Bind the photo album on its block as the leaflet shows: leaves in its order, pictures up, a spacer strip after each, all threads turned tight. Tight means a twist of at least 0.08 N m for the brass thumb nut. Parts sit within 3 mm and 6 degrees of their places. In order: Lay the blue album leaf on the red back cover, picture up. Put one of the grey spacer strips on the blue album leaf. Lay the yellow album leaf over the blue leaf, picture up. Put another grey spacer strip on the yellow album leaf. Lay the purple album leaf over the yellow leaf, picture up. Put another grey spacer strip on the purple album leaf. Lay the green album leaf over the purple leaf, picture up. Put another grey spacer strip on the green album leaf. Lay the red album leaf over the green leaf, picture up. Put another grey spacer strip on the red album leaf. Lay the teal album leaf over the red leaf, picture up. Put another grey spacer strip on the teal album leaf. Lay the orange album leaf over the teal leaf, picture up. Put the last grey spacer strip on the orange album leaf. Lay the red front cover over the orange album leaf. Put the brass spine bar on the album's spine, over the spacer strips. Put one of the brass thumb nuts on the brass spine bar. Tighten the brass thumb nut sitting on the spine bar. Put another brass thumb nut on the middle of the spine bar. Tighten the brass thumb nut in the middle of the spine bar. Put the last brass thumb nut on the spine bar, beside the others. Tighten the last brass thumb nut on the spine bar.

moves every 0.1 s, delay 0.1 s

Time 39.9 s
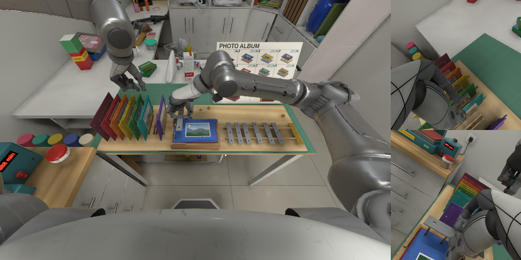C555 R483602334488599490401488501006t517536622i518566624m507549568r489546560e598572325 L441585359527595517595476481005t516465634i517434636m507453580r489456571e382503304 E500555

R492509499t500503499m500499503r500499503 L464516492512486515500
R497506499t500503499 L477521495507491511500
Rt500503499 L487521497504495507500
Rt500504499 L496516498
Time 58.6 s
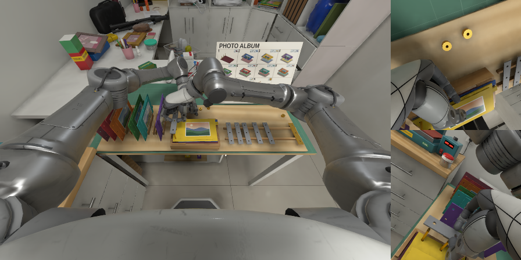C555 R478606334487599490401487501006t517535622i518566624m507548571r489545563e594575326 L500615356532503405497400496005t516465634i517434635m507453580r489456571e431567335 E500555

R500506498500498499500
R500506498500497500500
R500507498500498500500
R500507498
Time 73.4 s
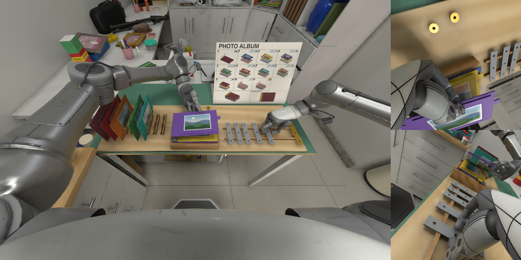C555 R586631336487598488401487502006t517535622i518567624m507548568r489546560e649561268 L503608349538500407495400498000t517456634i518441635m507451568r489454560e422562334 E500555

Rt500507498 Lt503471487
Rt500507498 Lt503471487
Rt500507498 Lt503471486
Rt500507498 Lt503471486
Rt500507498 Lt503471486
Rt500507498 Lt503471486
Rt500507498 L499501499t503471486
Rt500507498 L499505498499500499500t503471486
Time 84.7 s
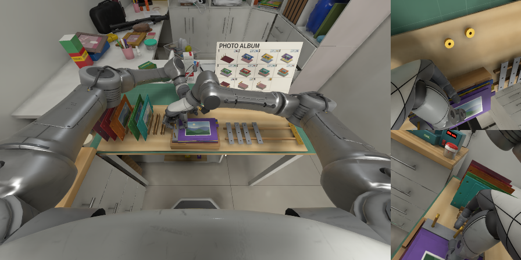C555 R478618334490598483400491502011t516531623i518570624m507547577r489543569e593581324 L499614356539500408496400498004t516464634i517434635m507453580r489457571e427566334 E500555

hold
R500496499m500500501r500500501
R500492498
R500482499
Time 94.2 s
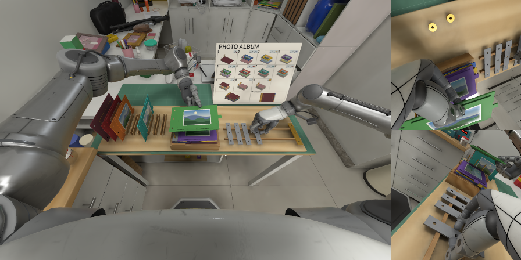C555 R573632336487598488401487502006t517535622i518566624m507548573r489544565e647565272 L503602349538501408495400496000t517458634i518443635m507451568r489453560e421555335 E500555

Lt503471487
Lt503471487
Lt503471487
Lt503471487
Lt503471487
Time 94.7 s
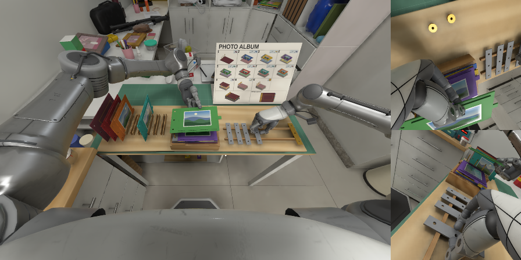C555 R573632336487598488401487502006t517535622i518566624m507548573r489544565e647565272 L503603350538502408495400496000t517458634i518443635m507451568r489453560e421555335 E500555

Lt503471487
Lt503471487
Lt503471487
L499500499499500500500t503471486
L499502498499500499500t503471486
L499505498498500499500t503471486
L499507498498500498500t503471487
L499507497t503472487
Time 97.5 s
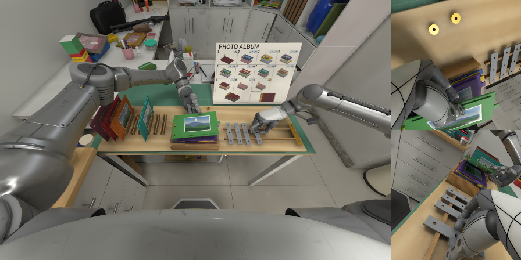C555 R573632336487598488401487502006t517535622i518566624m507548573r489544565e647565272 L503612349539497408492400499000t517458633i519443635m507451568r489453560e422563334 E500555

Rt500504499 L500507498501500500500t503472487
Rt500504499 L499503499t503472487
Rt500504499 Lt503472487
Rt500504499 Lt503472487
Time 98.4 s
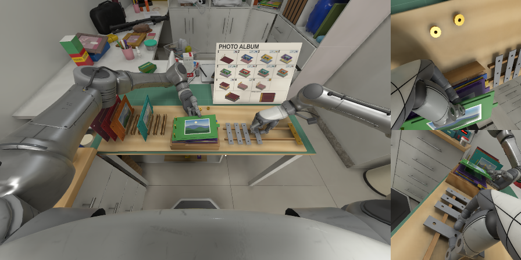C555 R573631336487598488401487502006t517535622i518566624m507548573r489544565e647564272 L503616349539498408492400499000t517459634i518442635m507451568r489453560e422565334 E500555

R497464499t500504499 L498498501t500500499i500500499
R493455499t500504499 L496498503t500500499i500499499
R484451499t500504498 L494497508t499504499i500496499
R468453498t500504498 L490496515t499505500i499494500m500502504r500502505
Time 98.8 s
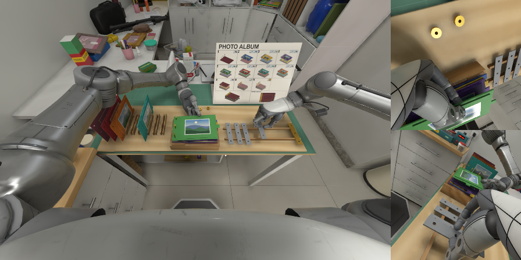C555 R572617336487598488401487502006t517535622i518566624m507548573r489544565e648558272 L503615350539498408492400499000t517460634i518440635m507451568r489453560e423565334 E500555

R453462498t500504499 L487489519502497502500t499504501i499494500m500501504
R441477498501500501500t500504499e485506534 L486475519507492508500m500501508r500501506e489471503
R435490497501500501500t500504499e480513539 L486461516512487513500i500500501m500500504r500501506e474448501
R433496496t500504499m500499501e475518543 L487450512516484517500r500501505e468436496
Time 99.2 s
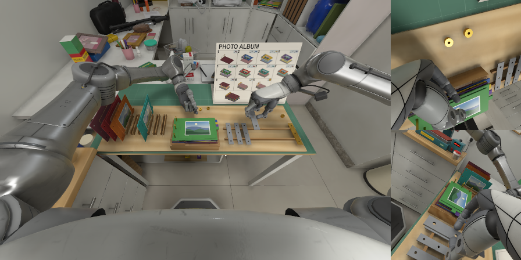C555 R555602336487598488401487502006t517535622i518566624m507548573r489544565e645555280 L498610357544503410497400495005t516465634i517433635m507453572r489455565e422560334 E500555

R432498497t500504499e470520545 L486446509517482519500i500502500m500500502r500501504e471433490
R432499497501500501500t500504499 L484448507518481519500e475434486
R432500497t500505499i501495498 L478455505518481519500m500500502e478435481
R432499497502500501500t500506499i501494498m500500499 L469463502518481519500m500500502
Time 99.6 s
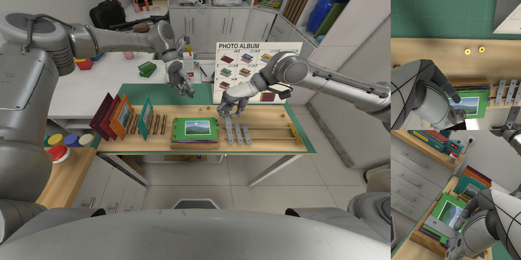C555 R528601335487598488401487501005t517535622i519566624m507547574r489544565e633561299 L494591362559536428526407475004t516465634i517435635m507453576r489456571e409532331 E500555

R432499497t500507498i501493497m500501498r500501499 L458474499517481519500m500500502
R432500497t500507498i501492497r500501498 L447486494517481519500m499500502
R436501498t500508498i502491496m500501497r500501497 L438496491516482519500m499500502
R443502498t500507498i502492497m500500497 L434500489516483520500e473468465
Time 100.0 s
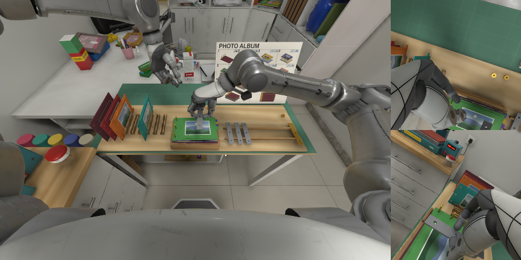C555 R500600335487599489401487501005t517536622i518566624m507548572r489545564e614567316 L478581364561567458557426465005t516465634i517435635m507453578r489456571e397509319 E500555

R454505498t499506498i501493497m500500497r500501498 L434503489516483520500e478472467
R466508498502500501500t499504498i500494497 L436503489516482520500e482476469
R478510499t499503499i500495498 L436504489516482520500e484481473
R488510499t499503499m500500501r500499501 L436504489516482520500e487486477
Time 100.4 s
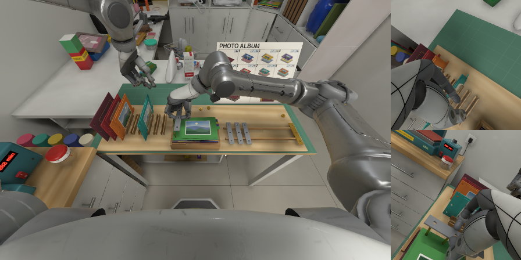C555 R481602334487599490401487501005t517536622i518566624m507548569r489546561e597571326 L451583361548587491582452469004t516465634i517435635m506453580r489456571e386497303 E500555

R495508499t499504499m500500502 L436505489515482520500e490489481
Rt499504499i501495498 L437506489515482520500e490497486
R501501500t499504499 L441508491514483519500e489507493
Rt499503499 L449513492513485517500
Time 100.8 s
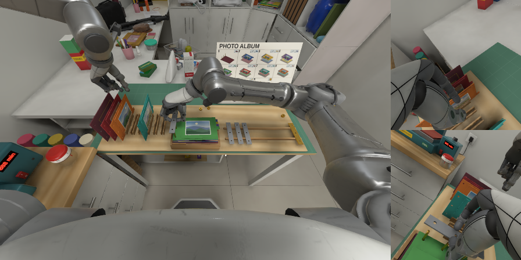C555 R477606334487599490401487501005t517536622i518566624m507548570r489545562e594574326 L423585358523595521597480484004t516465634i517435635m506453580r489456571e379493293 E500555

Rt499503499m500500501r500500501 L462518494509489513500
Rt500503499 L479520496505493508500e498516512
Rt500503499i501496498 L491519498502496505500e498519514
Rt500503499m500500501r500500501 L497514499
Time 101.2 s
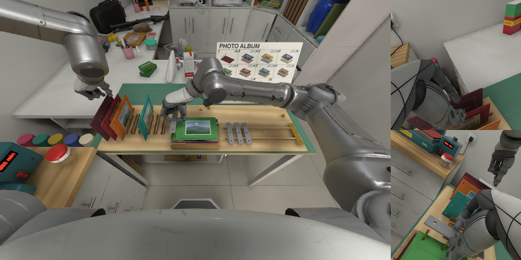C555 R477606334487599491401487501005t517536622i518566624m507548571r489545563e594574326 L406592357503593537600497498004t516465634i517435635m506453580r489456571e376498293 E500555

Rt499503499 L499507499
Rt499504499
Rt499504499i500495498
Rt500504499m500500499
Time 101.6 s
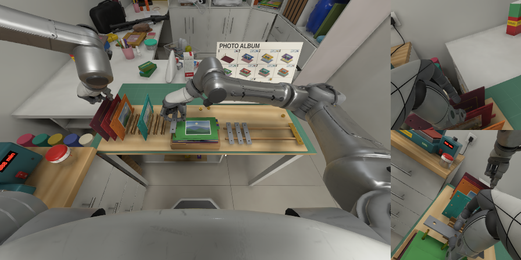C555 R477606334487599491401487501005t517536622i519566624m507548572r489545564e594574326 L405596357500593537600500500004t516465634i517435635m506453580r489456571e375501295 E500555

Rt500504499r500500499
Rt499504499i501495498
hold
hold
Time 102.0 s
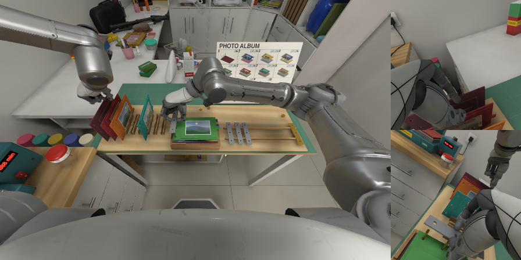C555 R477606334487599491401487501005t517536622i518566624m507548571r489545563e594574326 L405596357500593537600500500004t516465634i517435635m506453580r489456571e375501295 E500555

Rt500504499
R502499498t500503499i501496498m500500501r500500501 L503499499
Rt500503499 L503498499
R502499499t499503499
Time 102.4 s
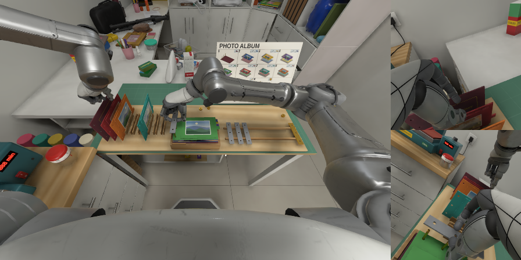C555 R478606334487599491401487501005t517535622i519566624m507548571r489545563e595574326 L405596357500593537600500500004t516465634i517435635m506453580r489456571e376501296 E500555

Rt499503499
Rt499504499
Rt499504499i500495498
Rt500504499
Rt500504499m500500499r500500499
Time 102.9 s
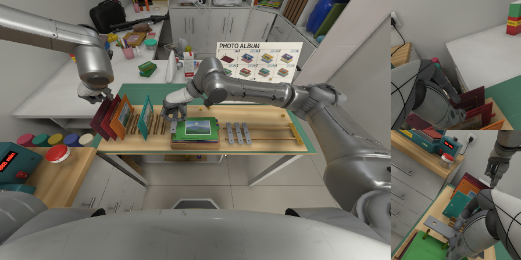C555 R478605334487599491401487501005t517535622i519566624m507548572r489545564e595574326 L405595357500593537600500500004t516465634i517435635m506453580r489456571e376501296 E500555

Rt500504499
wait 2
R501502499t500503499i501496498m500500501r500500501 L502503498500500501500
R501504498500498500500t500503499 L503507497500500502500
R501506498500497500500t500503499 L504511497500500502500
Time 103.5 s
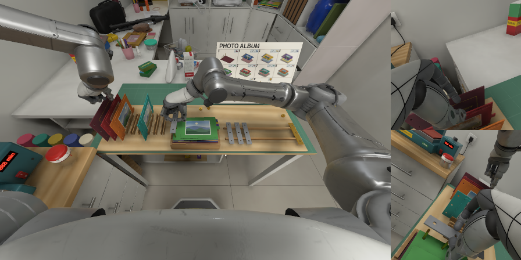C555 R478606334487599491401487501005t517535622i518566624m507548571r489545563e595574326 L406596357500593537600500500004t516465634i517435635m506453580r489456571e376501296 E500555

R501507498500497501500t500504499 L504512498501500502500
R501508498500498501500t500504499i501495498 L503512498500500502500
R501508498t500504499 L502512498
R501506499501499500500t500504499m500500499r500500499 L501510499
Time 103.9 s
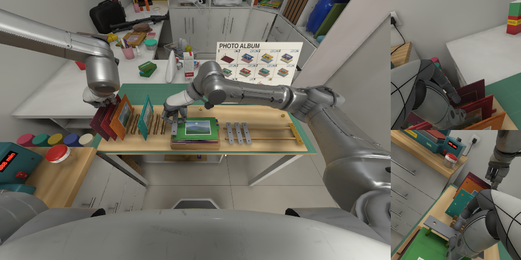C555 R478609334486599490401486497005t517535622i519566624m507548572r489545564e595576325 L406601356497593537600503500004t516465634i517435635m506453580r489456571e379504301 E500555

R501504499t500504499 L501508499
hold
L501500499
hold
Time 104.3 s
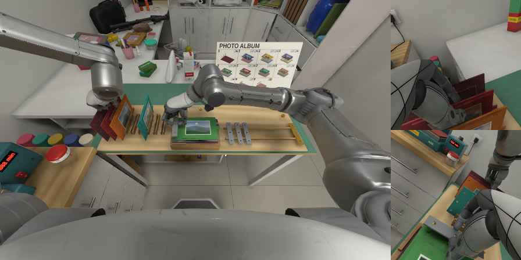C555 R478611334487599491401486496005t517535622i519566624m507548571r489545563e595577325 L407605356497593537600503500004t516465634i517435635m506453580r489456571e379505303 E500555

hold
R501500499
Rt499504499i500496498m500500501r500500501
Rt499504499
Rt500504499
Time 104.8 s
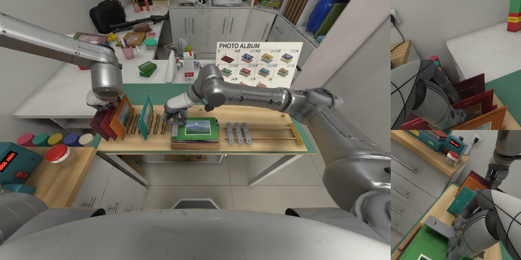C555 R478611334487599491401486496005t517535622i519566624m507548571r489545563e595577325 L407605356497593537600503500004t516465634i517435635m506453580r489456571e379505303 E500555

Rt500503499 Lt500499500
R501501499 Lt501496500i500503500
R501504499499501500500 Lt501495500i500504500
R501508499
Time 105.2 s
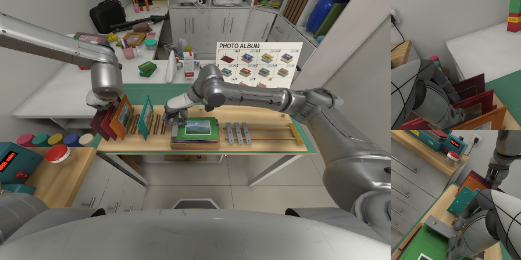C555 R478612334487599490401486496005t517535622i518566624m507548572r489545564e595577325 L407605356497593537600503500002t516463634i517436635m506453580r489456571e379505303 E500555

R501511498500501500500t500504499i501495498 Lt500496500i500504500
R501511499t500504499 Lt500496500i500504500
R501509499t500505499m500500499r500500499 Lt501496500i501504500
R501506499t500505499 Lt500497499i500504499
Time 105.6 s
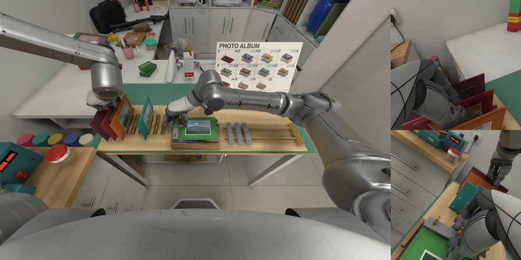C555 R478616334487599490401486497005t517535622i518566624m507548572r489545564e595580324 L407605356497593537600503500000t517459635i517440636m506453580r489456571e379505303 E500555

Rt500504499 Lt502485494i503515494m500500498r500500498
Rt500504499 Lt503475488i505525487m501500496r500500497
Rt500503499i501496498 Lt504470486i506528485r500500497
Rt500503499 Lt503471486i505528485m500500497r500500497
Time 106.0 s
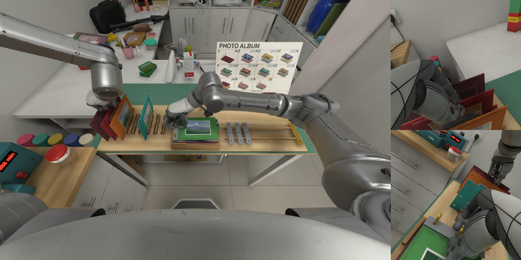C555 R478617334487599490401486497005t517535622i518566624m507548571r489545563e595581323 L407605356497593537600503500000t517457634i518442635m507453577r489456569e379505303 E500555

Rt500501500i500498500 L501491499t503471487m500500497r500500497
R500498499t500499500i499500500 L501481499t503471486m500500497r500500497
Ri500501500 L501467499t503471487m500500497r500500497
R501497499t500499500 L501455498t503471486m500500497r500499497e495479480
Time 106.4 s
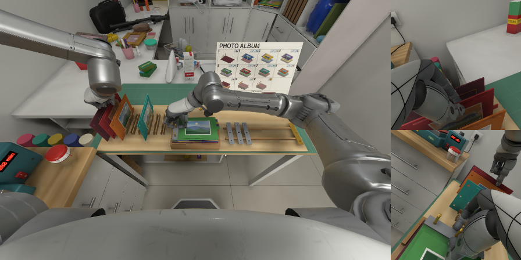C555 R478617334487599490401486497006t517535623i518566624m507548571r489545563e595581323 L407600356497593537600503500000t517457634i518442635m507453573r489456565e379504301 E500555

R501494499t500498500i500502500 L501444499t503471486m500500497r500499497e495476475
R501489499t500497500i500503500m500500501 L502437499t503471486m500500497r500499497e494477472
R501480499i499503500m500499504r500499503 L507435499498502498500t503471486m500500497r500499498e494480472
R502469499m500499506r500499505 L514438499495506495500t503471486m500499498e496483476
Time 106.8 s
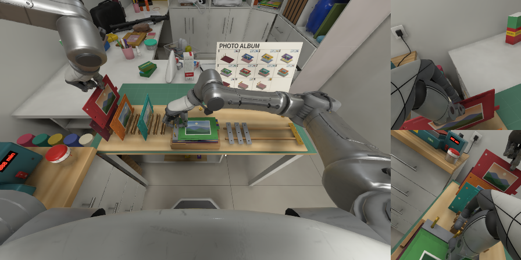C555 R478614334486599490401486497009t517533622i518569624m507548571r489545563e595580324 L407577356497593537600503500000t517457634i518442635m507453570r489455562e376495290 E500555

R516464499500501500500m499500506r500499506 L527456498490511490500t503471486m500499498r500498499
R534466499499501500500m499500505r500499505 L540478499486515485500t503471486
R551479501 L548498500483518482500t503471486
R560493502498501499500m500500502 L550509500482519481500t504471486
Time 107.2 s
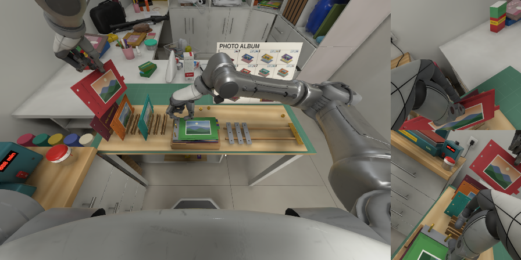C555 R487601334486599490401486499011t517532623i518570624m506547578r489544570e601571324 L420563355518596521598486484000t517457634i518442635m507452568r489453560e375491284 E500555

R564504501498502499500r500500501 L549515499482520480500t504471486
R564508501 L549517499482519480500t504471486e507515525
R563511500499501499500 L548518499482519480500t504471486e511517529
R563513500498501499500m500500501 L549519499482519480500t504471486e513521533
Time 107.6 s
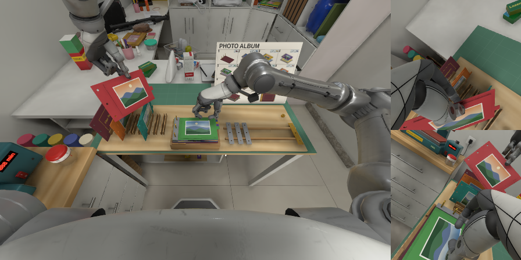C555 R512602335486598489401486501011t517532623i518571624m507547579r489543571e622567311 L441568354544589488583455467000t517457634i518442635m507452568r489453560e377495292 E500555

R562515501 L550520499482519479500t504471486e514527536
R561517502 L550520500482519479500t504471486
R560521501 L550521500482518480500t504471486
R559524500 L551522499482518480500t504471486
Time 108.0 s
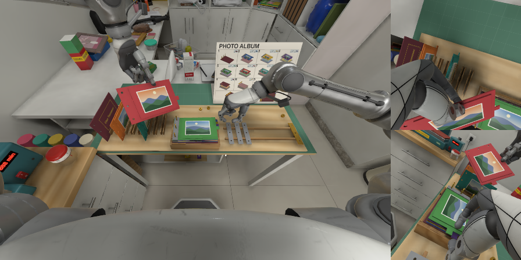C555 R537609335486598488401486502011t517532623i518571624m507547580r489544571e637564293 L462575352557567453557426463000t517457634i518442635m507452568r489453560e383504306 E500555

R552525500 L552523498482518480500t504471486
R542525500e511498479 L552523498482518480500t504471486e537548540
R529524500 L553525498482518480500t504471487e543553538
R517521500 L553528497482518480500t504471487e549559535
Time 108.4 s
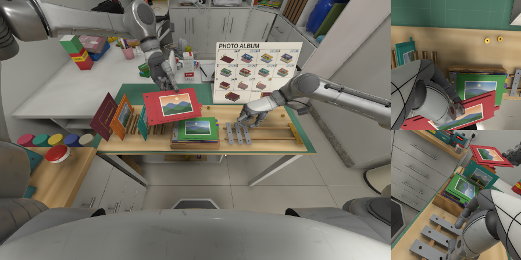C555 R556619336486598488401486502011t517532623i518571624m507547580r489544571e645562280 L483582351555536425526407474000t517457634i518442635m507452568r489453560e395521322 E500555

R508515500 L547532496483516482500t504471486e551560529
R503509499 L539534496486513485500t504471486
R500503498 L527533496490509489500t504471486
L516529496494505493500t504471486
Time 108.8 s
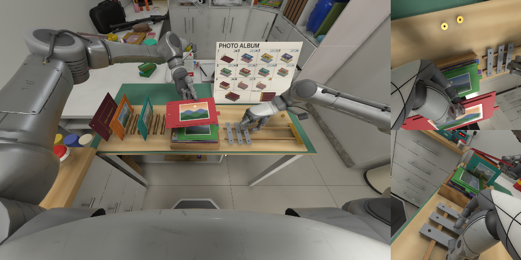C555 R560625336487598488401487502011t517532623i518571624m507547580r489544571e645563277 L500593350541507409499400492000t517457634i518442635m507452568r489453560e414543333 E500555

L507523497497502497500t504471486
L502515498499501499500t504471486
L501508498t505471486
Lt505471486
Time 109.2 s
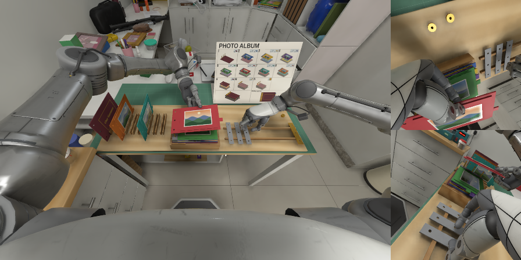C555 R560625336487598488401487502011t517532623i518571624m507547580r489544571e645563278 L503601349538501407495400496000t517457634i518442635m507452568r489453560e421553335 E500555

Lt505471486
Lt505471486
Lt505471486
Lt505471486
L498499499t505471486
R498499499 L497499499
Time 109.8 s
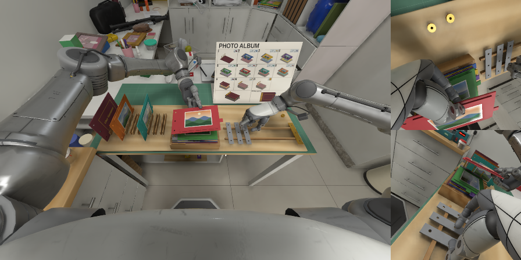C555 R560625336487598488401487502011t517532623i518571624m507547580r489544571e645563278 L503602349538502407495400496000t517457634i518442635m507452568r489453560e421554335 E500555

R497499499
hold
hold
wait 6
R500503500 L499502498499500501500
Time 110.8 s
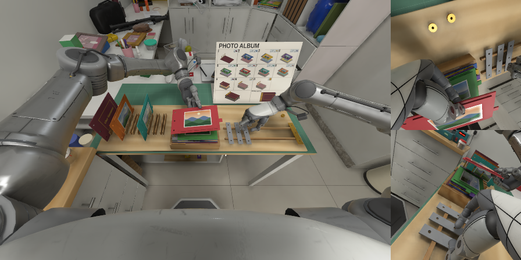C555 R559625336487598488401487502011t517532623i518571624m507547580r489544571e645564278 L503602349538502407495400496000t517457634i518442635m507452568r489453560e421554335 E500555

R501508500 L499505497498500501500
R501511499 L499508497497500501500
R501511499 L499508498497501501500
R500510499 L499508498498501501500
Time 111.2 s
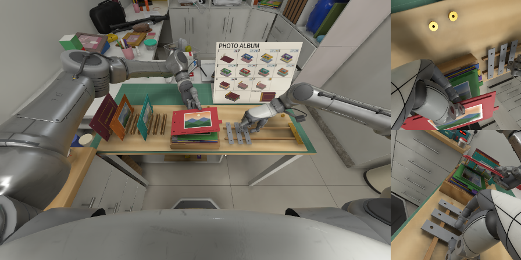C555 R560628336487598488401487502011t517532623i518571624m507547580r489544571e645565278 L503604349538499407496400499000t517457634i518442635m507452568r489453560e422555335 E500555

R500507499 L499508498
L499506498
L499504499
hold
